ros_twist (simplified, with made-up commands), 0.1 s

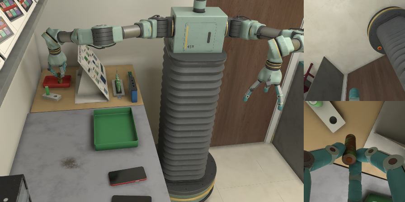R 111 -745 166, -22 1 -98, 2 100 1, 10, tips 0 -22 148, 7 6 146, -7 5 146. L 533 198 259, 0 0 -100, 0 -100 0, 142, tips 0 82 147, 71 -41 147, -71 -41 147. Base. Camera 1561 -408 929, -83 9 -54, 9 100 3

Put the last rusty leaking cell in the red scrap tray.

right_twist: {linear: {x: -0.225, y: -0.042, z: -0.004}, angular: {x: -0.02, y: -0.26, z: -0.19}}
right_gripper: {position: 0.000}
right_thumb: {thumb_x: 0.000, thumb_y: 0.000, thumb_z: 0.000}
right_index: {index_x: 0.000, index_y: 0.000, index_z: 0.000}
right_middle: {middle_x: 0.000, middle_y: 0.000, middle_z: 0.000}
left_twist: {linear: {x: 0.000, y: 0.000, z: 0.000}, angular: {x: 0.00, y: 0.00, z: 0.00}}
left_gripper: {position: 0.142}
left_thumb: {thumb_x: 0.000, thumb_y: 0.000, thumb_z: 0.000}
left_index: {index_x: 0.000, index_y: 0.000, index_z: 0.000}
left_middle: {middle_x: 0.000, middle_y: 0.000, middle_z: 0.000}
cmd_vel: {linear: {x: 0.000, y: 0.000}, angular: {z: 0.00}}
